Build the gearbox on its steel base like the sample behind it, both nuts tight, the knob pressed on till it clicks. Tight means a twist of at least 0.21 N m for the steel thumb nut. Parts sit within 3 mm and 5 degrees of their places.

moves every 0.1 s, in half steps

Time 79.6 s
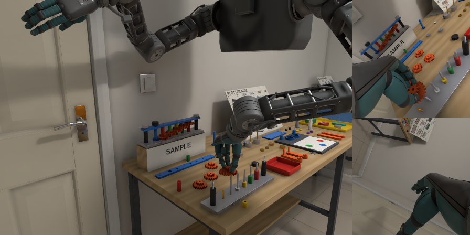C513 R423478417413545523483516403096t515488623i521606624m504606625r487607622e478485511 L545582433500600500533500406021t515473624i524436626m506438624r490458556e635510399

L512516489
Li498507498m500502500r500499500
hold
L500500500
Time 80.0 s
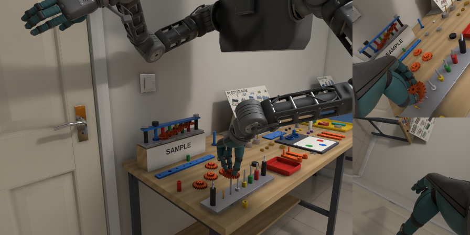C513 R423478417413545523483516403096t515488623i521606624m504606625r487607622e478485511 L546584432500600500533500406021t515473624i524436626m506438625r490457556e636510399

hold
L500502500
L500504502
L501508504
L501510504
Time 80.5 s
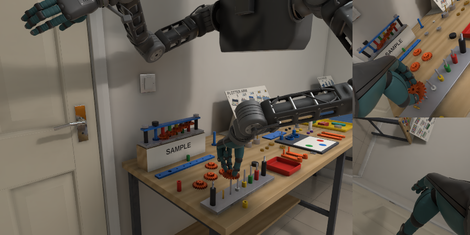C513 R423478417413545523483516403096t515488623i521606624m504606625r487607622e478485511 L546584433500600500533500406021t515473624i524436626m506438625r490457556e635511399

L500510502
L500510500
L500510498
hold
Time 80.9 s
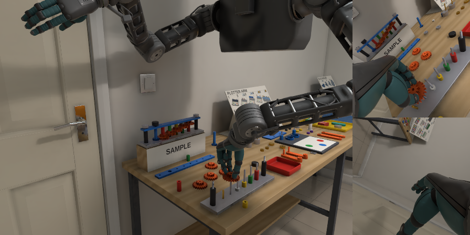C513 R423478417413545523483516403096t515488623i521606624m504606625r487607622e478485511 L546587433500600500533500406021t515473624i524436626m506438625r490457556e635511400

L500500500
hold
hold
L500516500
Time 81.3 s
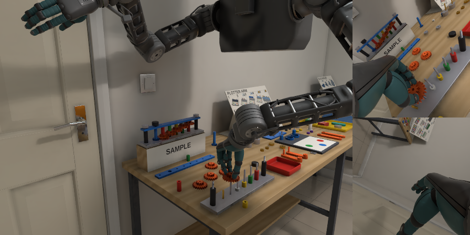C513 R423478417413545523483516403096t515488623i521606624m504606625r487607622e478485511 L546587433500600500533500406021t515473624i524436626m506438625r490457556e635511400

L500534500
L500542500
L500542500
L502540500
